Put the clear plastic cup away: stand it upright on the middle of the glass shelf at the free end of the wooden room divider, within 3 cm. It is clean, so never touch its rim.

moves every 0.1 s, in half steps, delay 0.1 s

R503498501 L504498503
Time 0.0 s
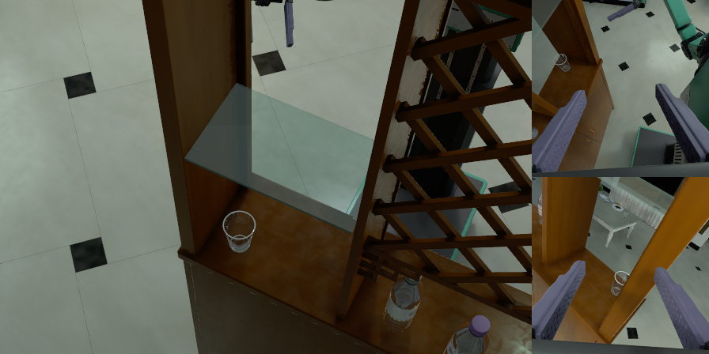C557 R509831546506531405404474485080e546865631 L617783542425565512515499599080e700801513

R503504501 L504504503
R504516503e500518500 L503518501e500518500
R504532503e498534501 L503532501e500536500
R503544501e500544500 L503544501e500546500
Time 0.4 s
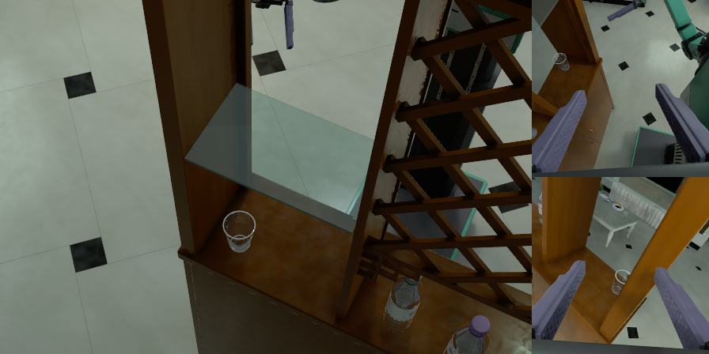C557 R510834546506531405404474485080e547866631 L617786542425565512515499599080e700803513

R500550500e506548499 L503552501e504550500
R501546502e504544500 L503548501e504546500
R504538503e500540500 L504538503e500540500
R504536503e498540501 L504536504e497538499
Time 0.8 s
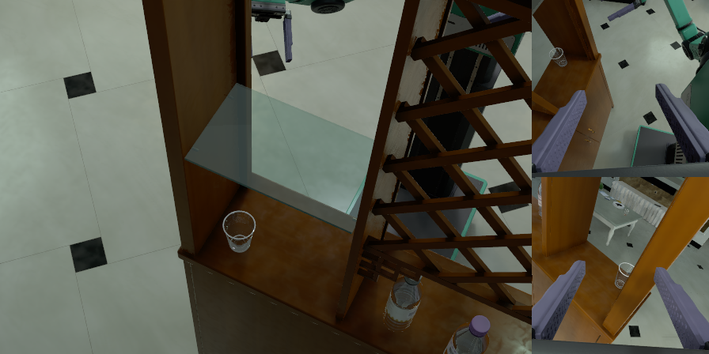C557 R509845546506531405404474485080e547876631 L617797541425565512515499599080e701813513

R503534501e496538500 L502534504e496538500
R503522501e490530498 L501524502e493530499
R501508502
R501500502
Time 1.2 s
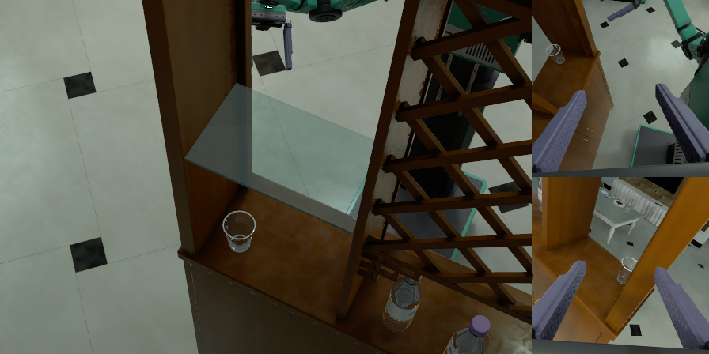C557 R510851546506531405404474485080e546884631 L617803542425565512515499599080e700821513

hold
hold
hold
R507504492504506498500
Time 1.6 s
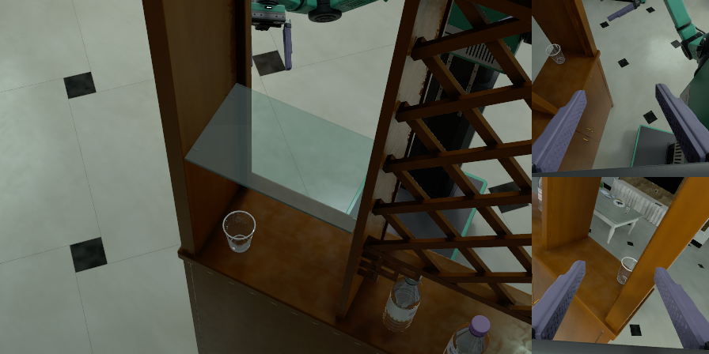C557 R509851546506531405404474485080e546885631 L617803542425565512515499599080e700821513

R511510481506512495500
R516516470510518493500
R522520460513526491500
R530522454515530490500
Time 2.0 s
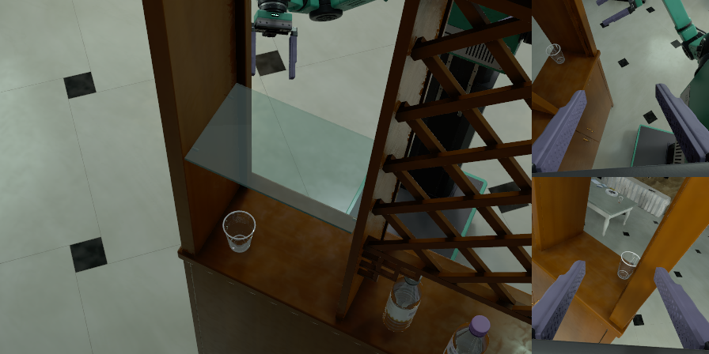C557 R512854540497537407402479495080e547885632 L616803542425565512515499599080e700821513

R536524451516530488500
R539526445515530486500
R538528437515532486500e454460476
R528534426512532487500e451458455
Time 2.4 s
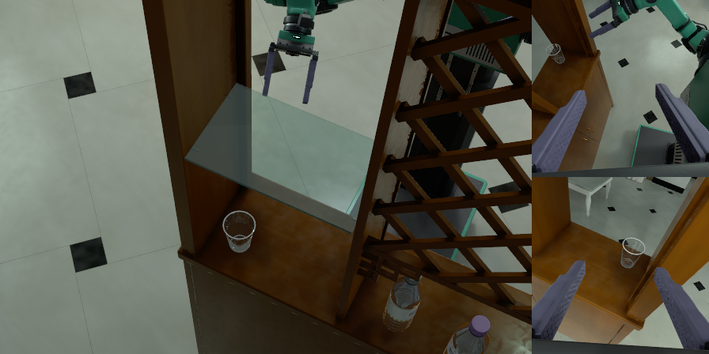C557 R519860528481549415402488515080e542880632 L617803542425565512515499599080e700821513

R514542420508534489500e458466438
R495548418503536492500e477490422
R479550421499538494500e499514413
R471552425497538495500
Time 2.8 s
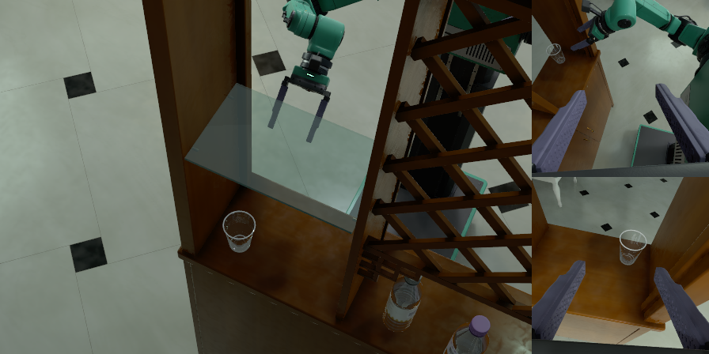C557 R520870510463555425409494540080e534874619 L617803541425565512515499599080e700821513

R468554431497538495500
R466554436498538496500e516506425
R468554440498536496500e494470434
R469552446498534496500e477438440
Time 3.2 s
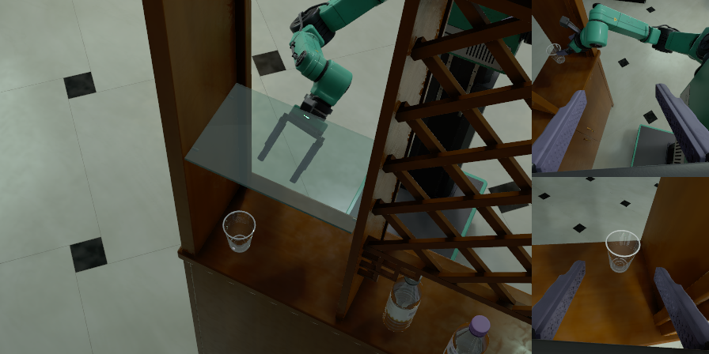C557 R513882495446556438424498565080e537877601 L617803541425565512515499599080e700821513

R467548456499532498500e478428442
R471534470497526499500e491446451
R480520483497518499500e500466464
R493508495e501482479
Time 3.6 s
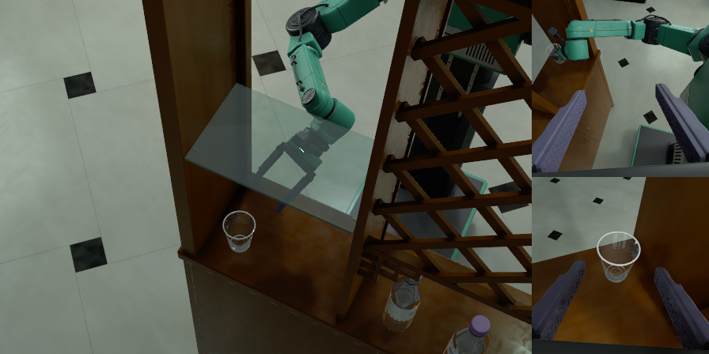C557 R507892485434556450439500579080e534865588 L617803541425565512515499599080e700821513

R498500501500502500500
hold
hold
hold
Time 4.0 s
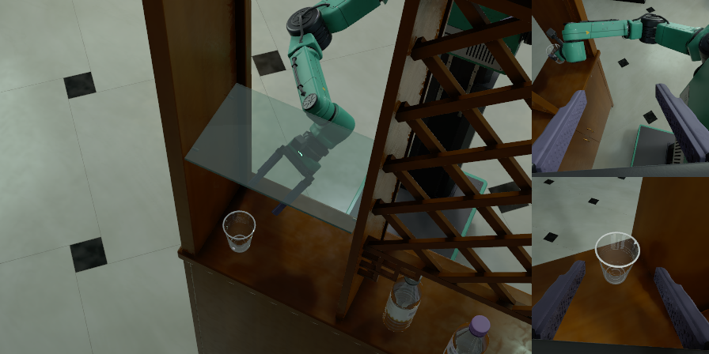C557 R506892485433556451441500581080e534863586 L617803542425565512515499599080e700821513

R501500502
hold
R502498504
hold
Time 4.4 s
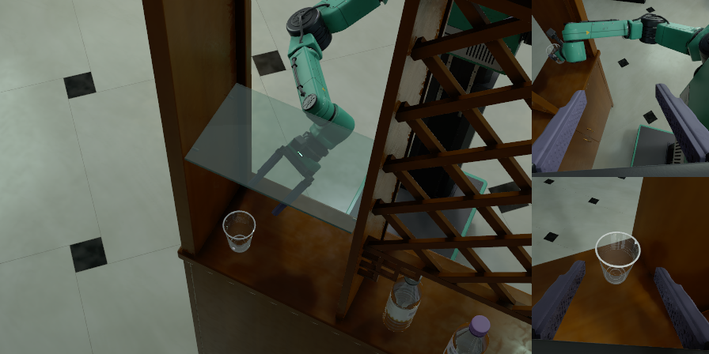C557 R506892485433556451441500581080e534863586 L617803541425565512515499599080e700821513

hold
hold
R498512501500500500497
R496526497e504500494
R492536493500500500497e504498491
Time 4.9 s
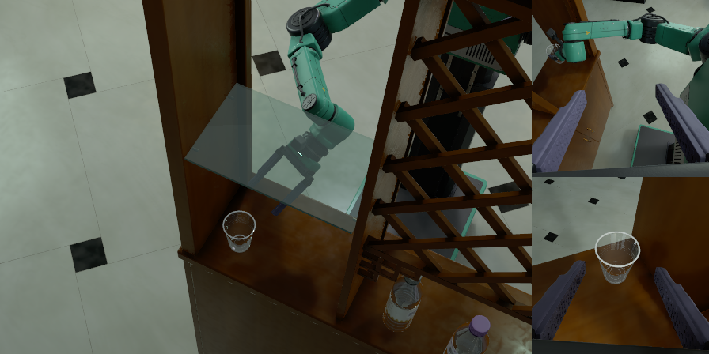C557 R506893485433557451441500581077e534863586 L617803541425565512515499599080e700821513

R488540490e504496487
R487542487e507498483
R484540486e511500481
R479538486e512498479
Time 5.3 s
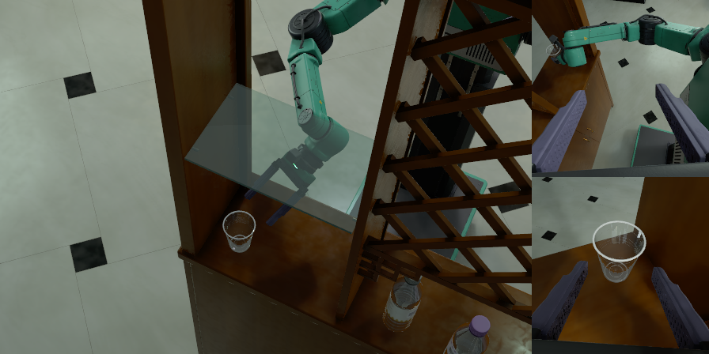C557 R503903482433557452441500581074e535863584 L617803541425565512515499599080e700821513

R478534482e514498475
R475532481e519500471
R472530480e522496467
R472526480e522490464
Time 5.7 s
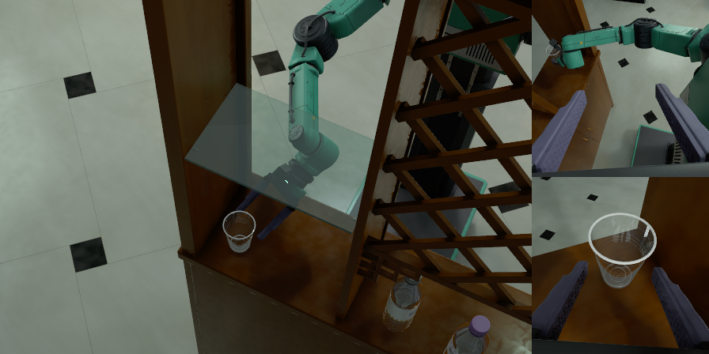C557 R498911478433557452441500581074e538862578 L617803541425565512515499599080e700821513

R475522481e526488462
R479518484e529490463
R484512490e525492470
R491504496
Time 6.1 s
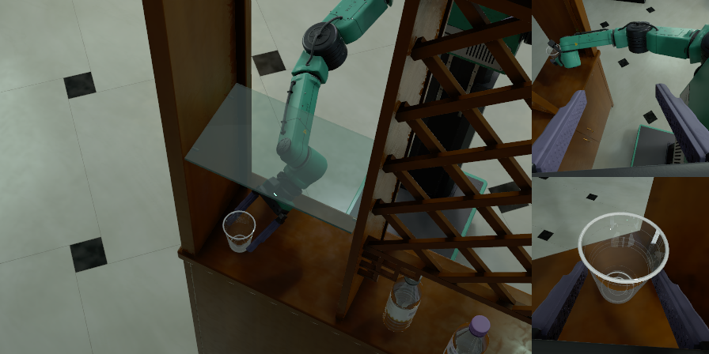C557 R492917473433557452441500581074e543860571 L617803541425565512515499599080e700821513

hold
hold
hold
hold
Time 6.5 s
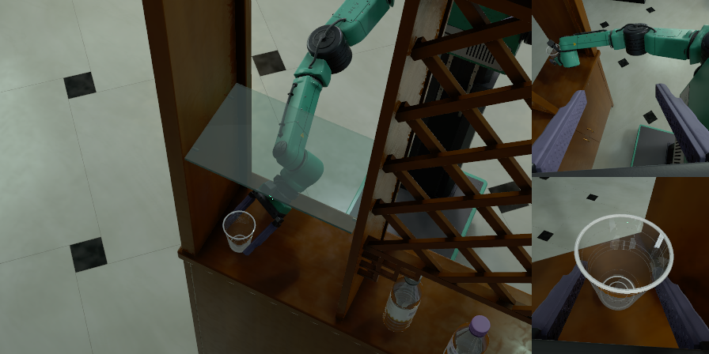C557 R490918472433557451441500581074e545859569 L617803542425565512515499599080e700821513

hold
R502496504
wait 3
R502496504500500500497
R502496504500500500496
hold
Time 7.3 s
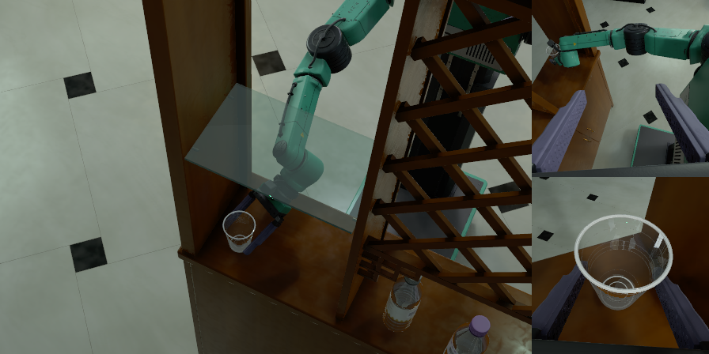C557 R490917472433557451441500581074e545859569 L617803541425565512515499599080e700821513

R500498504500500500497
hold
R502498504500500500497
hold
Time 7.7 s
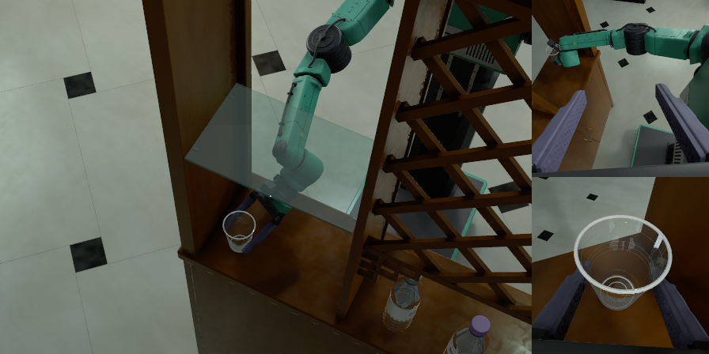C557 R490917472433557452441500581067e545859569 L617803541425565512515499599080e700821513

R502498504500500500497
hold
R502498504500500500497
hold
hold
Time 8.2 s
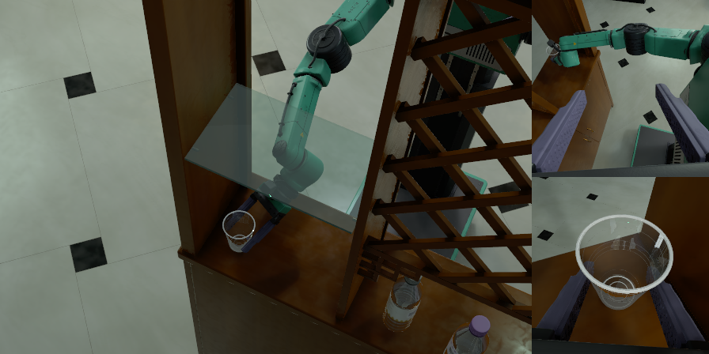C557 R490917472433557452441500581060e545859569 L617803541425565512515499599080e700821513

R502498504500500500496
R502498504500500500509
R503488505500500500497
R507474510500500500496e482488513
R514456520498498501509e463474529
R526444534499496498500e451466545
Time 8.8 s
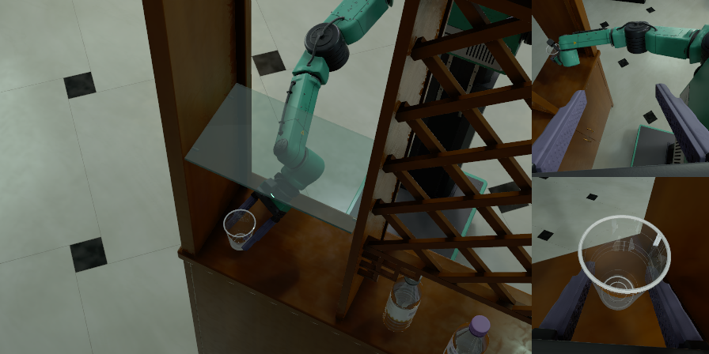C557 R491915473433557452441499581057e543858571 L617803541425565512515499599080e700821513

R536436549501494497497
R545432558502492499500
R550428560500492500500
R552430559500492500509
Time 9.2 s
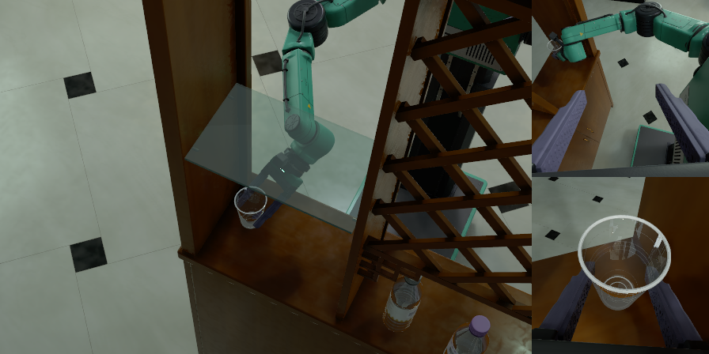C557 R498902482436557448437500578057e531851584 L617803542425565512515499599080e700821513

R551428557502492499500
R551428557502492499497
R550426556500492500509
R550422551500494500500
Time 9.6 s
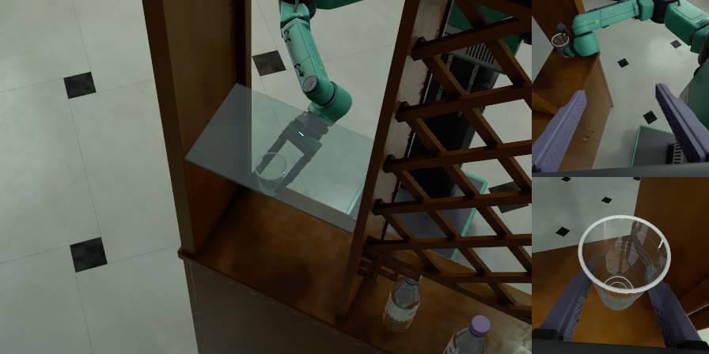C557 R510887495440557444432500573057e526846598 L617803541425565512515499599080e700821513

R547418546502494499500
R545412540
R541408533500496500500e500466513
R538404526500496500500
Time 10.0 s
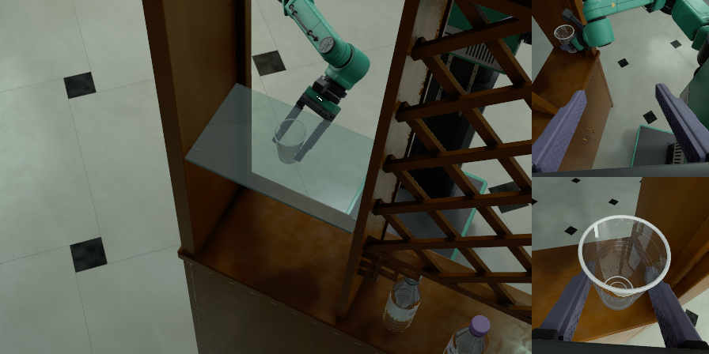C557 R520869505442557441429500570057e524841606 L617803542425565512515499599080e700821513

R533400522500498500509
R529398517500498500500
R526396512500498500500
R522396509500498500500
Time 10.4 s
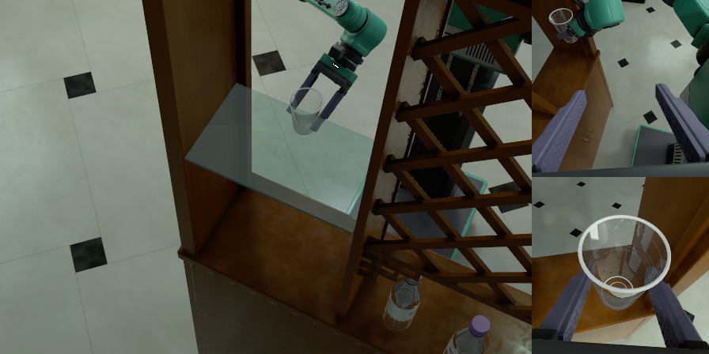C557 R527849510444557440427500568058e524834605 L617803542425565512515499599080e700821513

R518396504500496500500
R513396500500496500500
R509396491498496501500
R502400477498496501500
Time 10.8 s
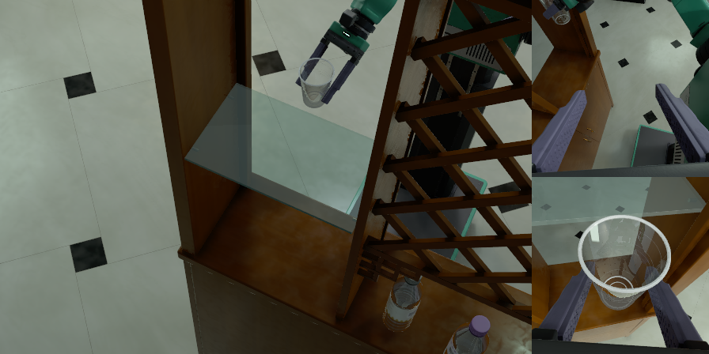C557 R531826510446558439425500566058e527826599 L617803541425565512515499599080e700821513

R492414457499494503500
R482430433498492501500
R474452417496494502500
R467474407496494502500
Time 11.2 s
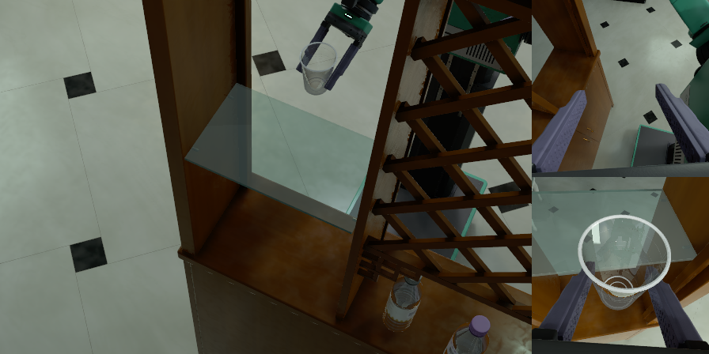C557 R529807501449558437422500563058e533817589 L617803542425565512515499599080e700821513

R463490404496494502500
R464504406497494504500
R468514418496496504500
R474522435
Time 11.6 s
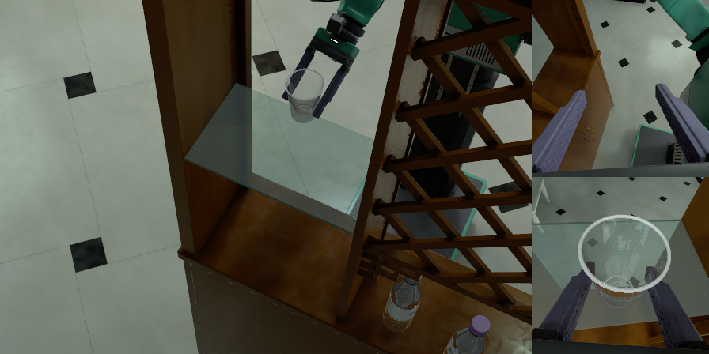C557 R522805480452559435420500559058e543813576 L617803541425565512515499599080e700821513

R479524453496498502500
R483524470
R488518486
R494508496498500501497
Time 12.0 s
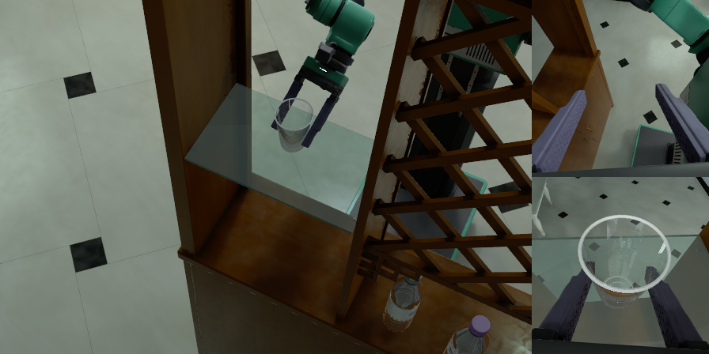C557 R518810468452558433419500558056e548814570 L617803541425565512515499599080e700821513

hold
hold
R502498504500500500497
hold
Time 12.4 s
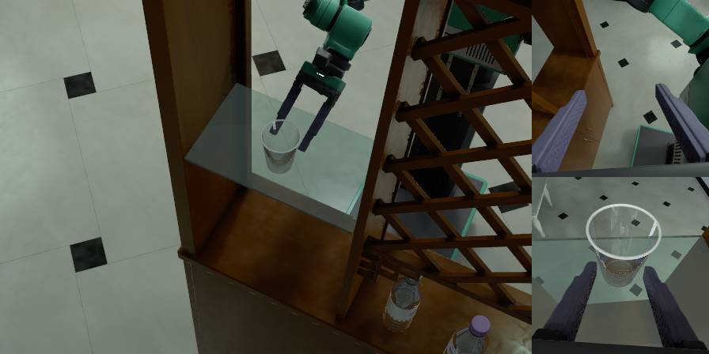C557 R517811467452557433419500558053e548814570 L617803541425565512515499599080e700821513

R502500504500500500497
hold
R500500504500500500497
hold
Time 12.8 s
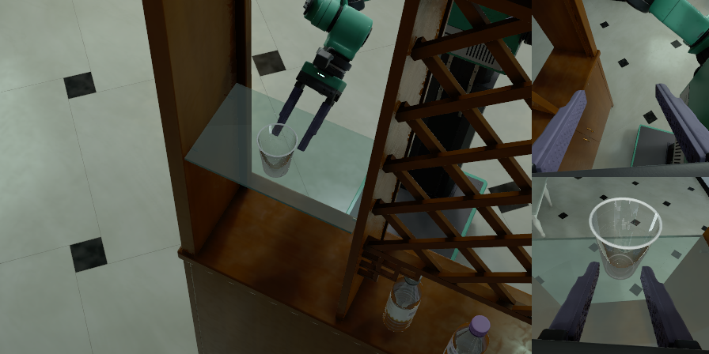C557 R517811467452557433419500558047e548814569 L617803541425565512515499599080e700821513

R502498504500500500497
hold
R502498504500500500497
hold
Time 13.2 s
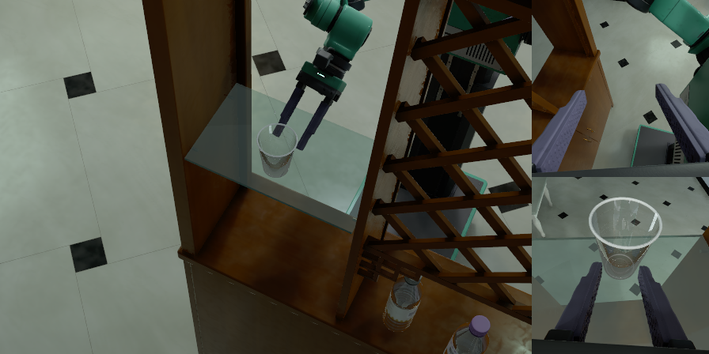C557 R517811467452557433419500558041e548814569 L617803541425565512515499599080e700821513

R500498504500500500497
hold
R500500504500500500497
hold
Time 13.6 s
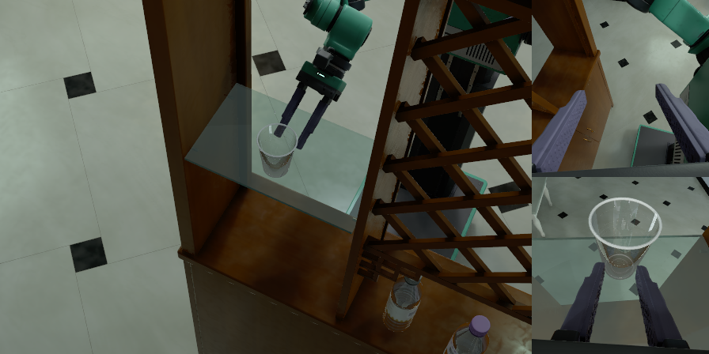C557 R517811467452557433419500558035e549814569 L617803541425565512515499599080e700821513

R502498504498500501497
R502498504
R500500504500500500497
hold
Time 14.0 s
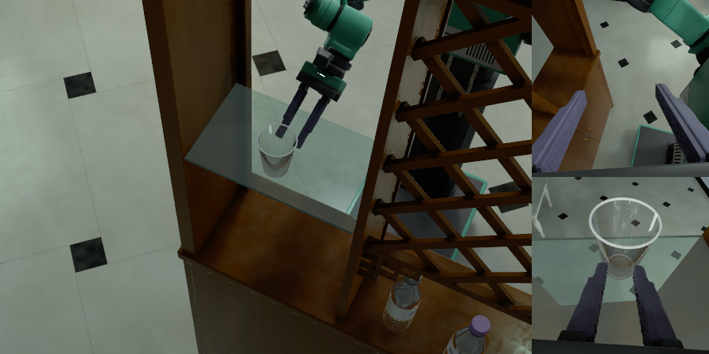C557 R517811467452557433419500558029e548815570 L617803541425565512515499599080e700821513

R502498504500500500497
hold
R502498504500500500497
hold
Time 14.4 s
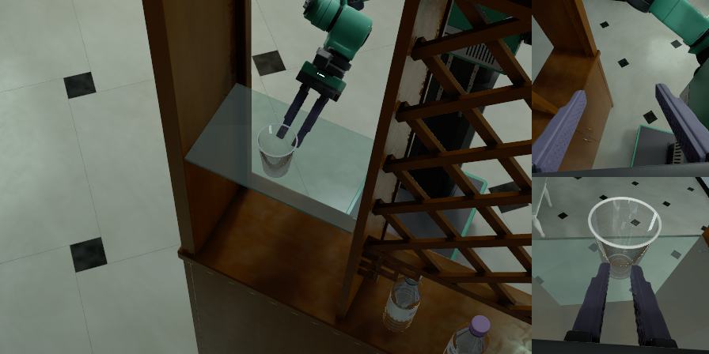C557 R517811467452557433419500558023e548814570 L617803541425565512515499599080e700821513

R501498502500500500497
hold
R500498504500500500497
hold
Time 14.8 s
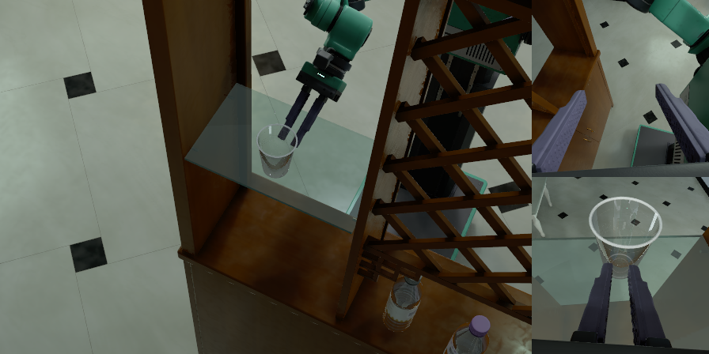C557 R517811467452557433419500558017e549814569 L617803541425565512515499599080e700821513

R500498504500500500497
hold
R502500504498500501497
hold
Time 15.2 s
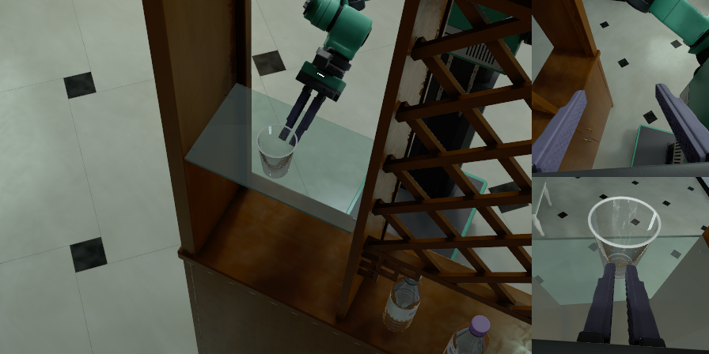C557 R517811467452557434419500558011e549814569 L617803541425565512515499599080e700821513

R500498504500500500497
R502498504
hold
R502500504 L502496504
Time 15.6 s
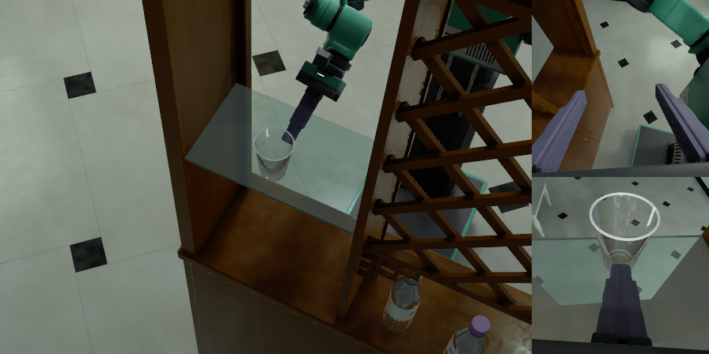C557 R517811467452557433419500558000e548814570 L617803541425565512515499599080e700821513

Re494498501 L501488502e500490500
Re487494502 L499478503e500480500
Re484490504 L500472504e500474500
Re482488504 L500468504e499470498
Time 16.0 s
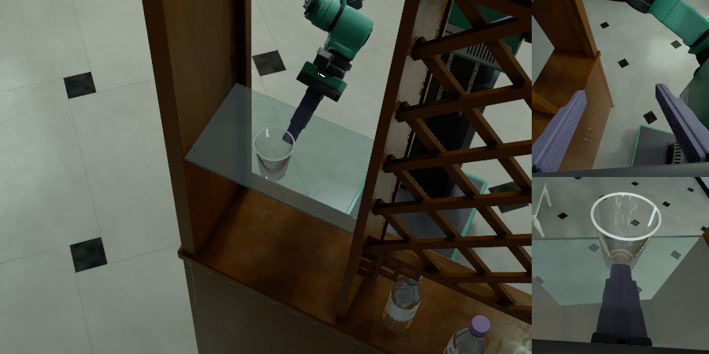C557 R517811467452557433419500558000e547814570 L617801541425565512515499599080e700818513

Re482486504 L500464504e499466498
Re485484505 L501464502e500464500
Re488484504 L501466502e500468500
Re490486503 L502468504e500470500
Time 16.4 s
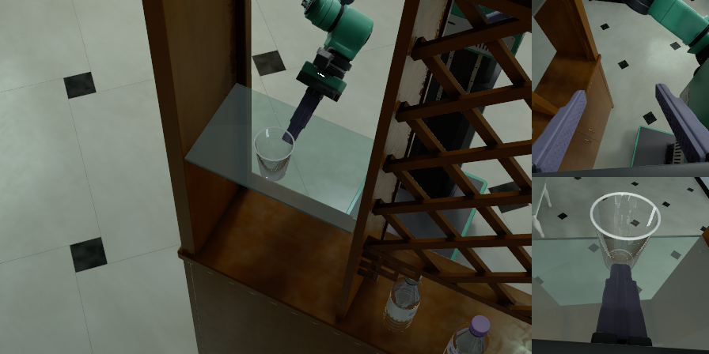C557 R517811467452557433419500558000e542811572 L617793541425565512515499599080e700811513

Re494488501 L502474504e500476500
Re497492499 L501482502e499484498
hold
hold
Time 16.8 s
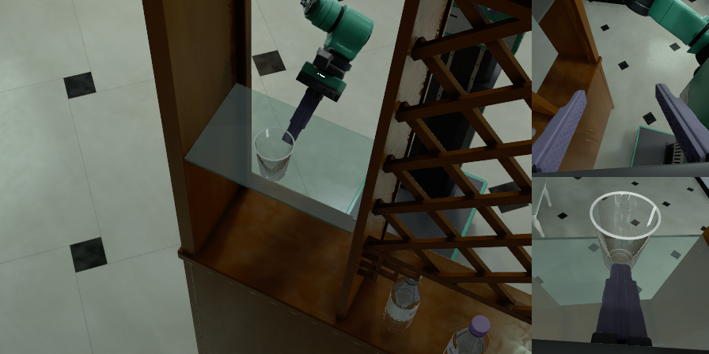C557 R517811467452557433419500558000e540808573 L617788541425565512515499599080e700805513

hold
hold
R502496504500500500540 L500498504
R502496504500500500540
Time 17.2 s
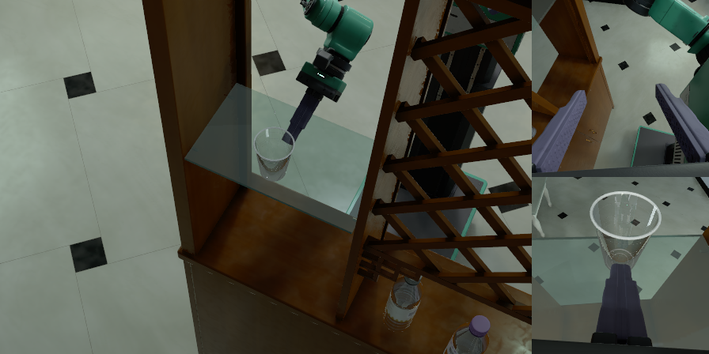C557 R517811467452557433419500558000e540808573 L617788541425565512515499599080e700805513

R500498504500500500540
R500498504500500500540 L502498504
R501498502500500500536
hold
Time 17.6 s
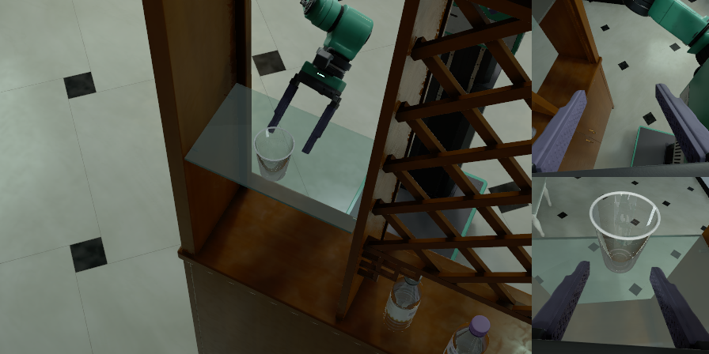C557 R517811467452557434419500558076e540808573 L617787541425565512515499599080e700805513

hold
R495502494496500502500
R484506481495500503500
R476508470493500504500
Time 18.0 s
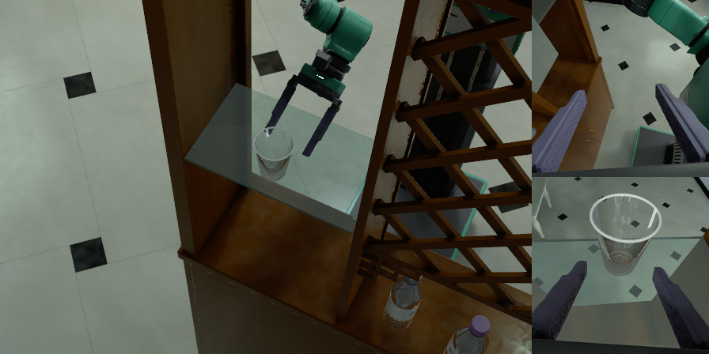C557 R516812466452556433419500558076e541808572 L617787542425565512515499599080e700805513

R473510464491500504500
R476510465491500504500
R476508470
R480506474497500504500
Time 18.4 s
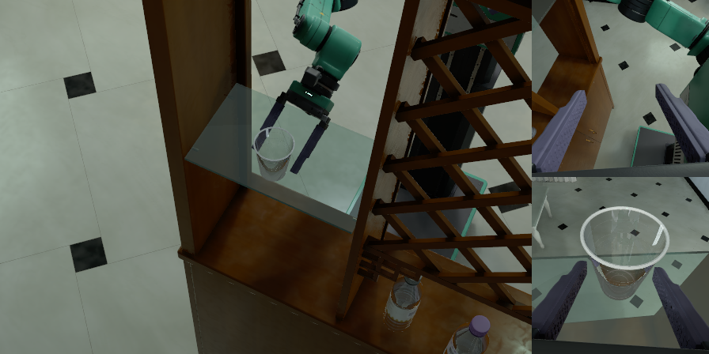C557 R510814458450551430419501558076e544809568 L617787541425565512515499599080e700805513

R486504480
R491502491
R497500499498500501500
hold
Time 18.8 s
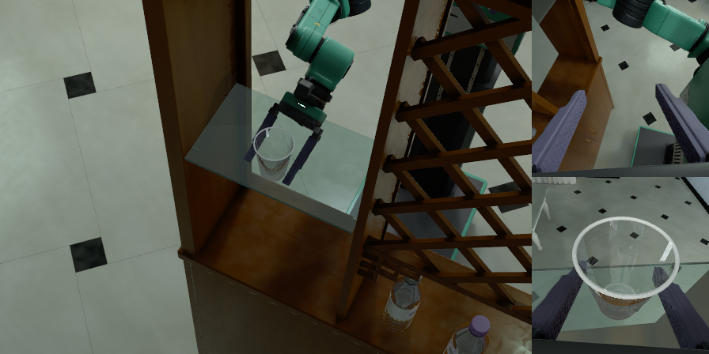C557 R507816453450551430419500558076e550808564 L617787541425565512515499599080e700805513

hold
hold
hold
hold
R501500506
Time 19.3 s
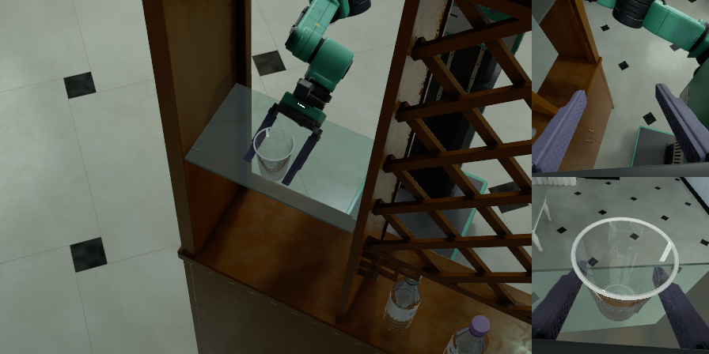C557 R507816453450550430419500558076e550808564 L617787541425565512515499599080e700805513

hold
hold
R501498506500500500497
hold
hold
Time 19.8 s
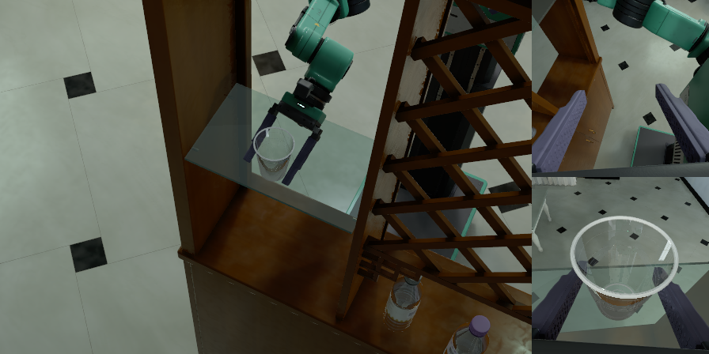C557 R507816453450550430419500558076e550808564 L617787541425565512515499599080e700805513

R502498504500500500497
hold
R503498505500500500497
hold
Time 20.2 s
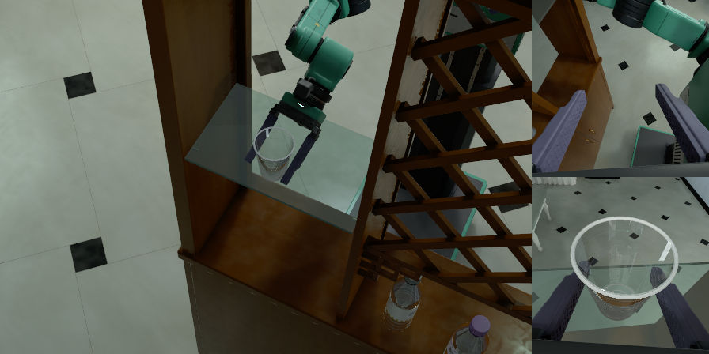C557 R507816453450550430419500558070e550808564 L617787541425565512515499599080e700805513

R500500504500500500497
R500500504
R503498505498500501497
hold
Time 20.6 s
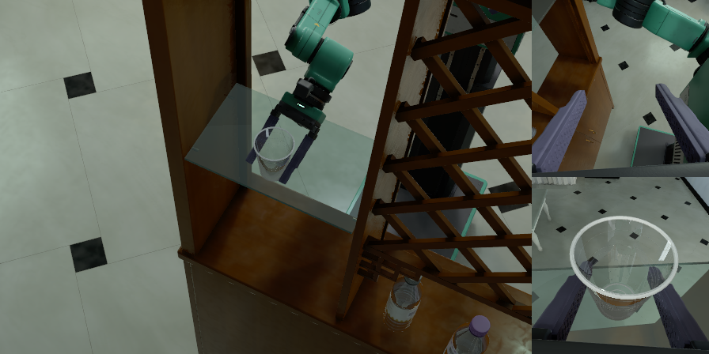C557 R507816453450550430419500558064e550808564 L617787541425565512515499599080e700805513

R500500504499500498497
hold
R502498504500500500500
hold
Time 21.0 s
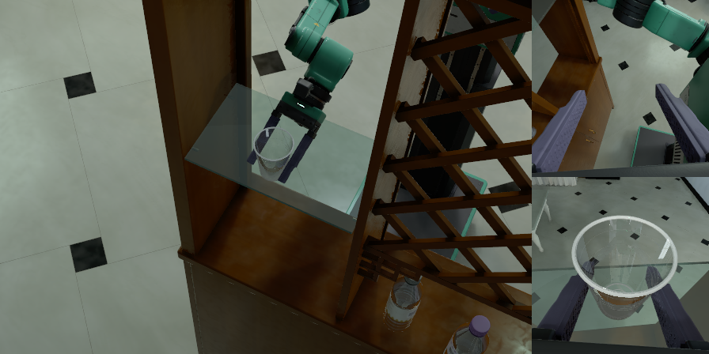C557 R507816453450550429419501558059e550808564 L617787541425565512515499599080e700805513

hold
R501498506
R502494508
R503490510
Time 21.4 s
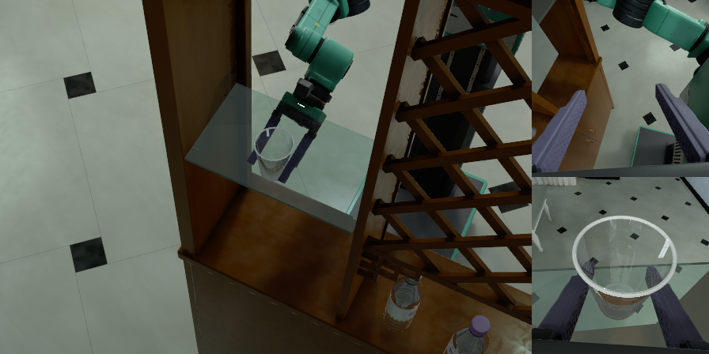C557 R507816453450550430419500558059e550808564 L617787541425565512515499599080e700805513

R504486509
R507488510
R508490512
R507492514
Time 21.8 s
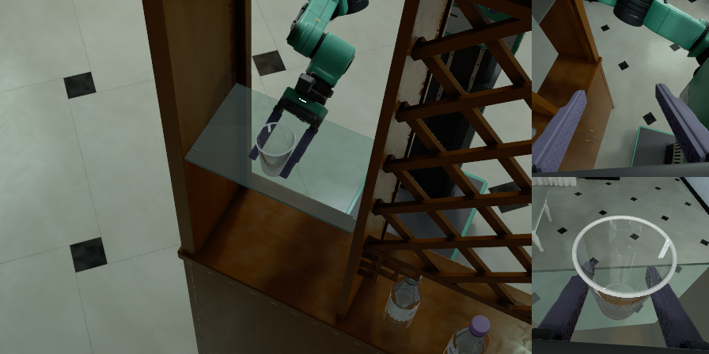C557 R508813455450550430419501558059e549808565 L617787541425565512515499599080e700805513

R507494514
R509498513
R510500515
R510498515
